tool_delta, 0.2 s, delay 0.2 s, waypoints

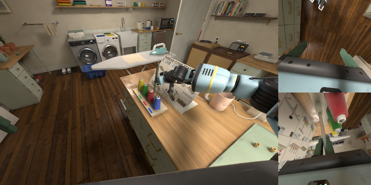R 128 386 547, -35 66 67, -89 -1 -46, 11. L -415 255 94, 1 100 0, -86 0 -51, 110. Base. Camera 565, 0 67 74, 100 0 0

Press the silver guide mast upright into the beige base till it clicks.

R499499500500500500523 L500500499500500500500 B500500500
